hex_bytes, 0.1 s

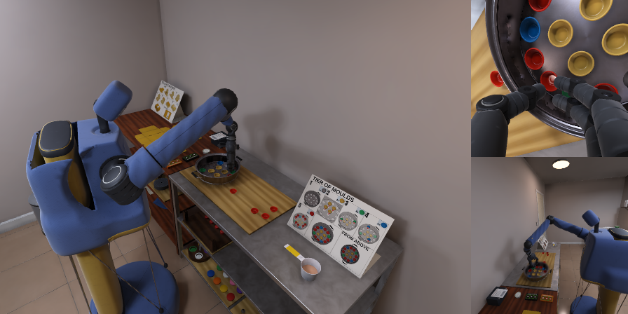R -6 1010 1512, 0 94 -33, 1 33 94, 10, tips 0 -17 176, 15 16 178, -15 16 178. Base. Camera 1093, 1 52 85, 100 -2 0

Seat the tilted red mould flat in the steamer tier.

800823858800800800EE9800800800800800800800800800800800800
